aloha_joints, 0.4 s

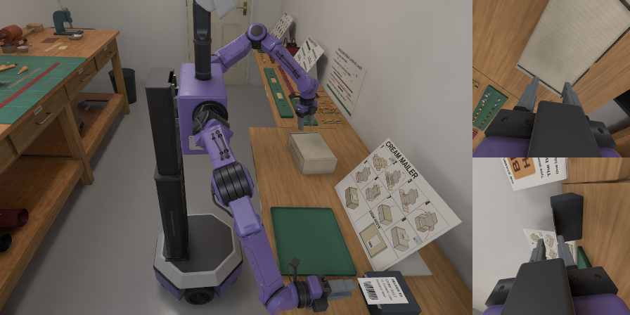R joints 140 80 -32 75 -114 84 88, 434 -673 86, 100 3 0, 0 0 -100, 27. L joints 126 21 44 96 -44 -66 9, 541 113 147, 14 0 -99, -89 -44 -12, 50. Torso joints 739. Base. Camera 44 -1055 841, 11 79 -60, 99 -11 5
[2.206, 0.374, 0.768, 1.679, -0.773, -1.148, 0.159, 0.53, 2.451, 1.388, -0.564, 1.304, -1.995, 1.472, 1.540, 0.28, 0.739, 0.000, 0.000, 0.000]

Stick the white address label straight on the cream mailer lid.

[2.206, 0.375, 0.768, 1.679, -0.773, -1.148, 0.158, 0.53, 2.630, 1.713, -0.252, 1.153, -2.364, 1.052, 1.806, 0.28, 0.739, 0.000, 0.000, 0.000]
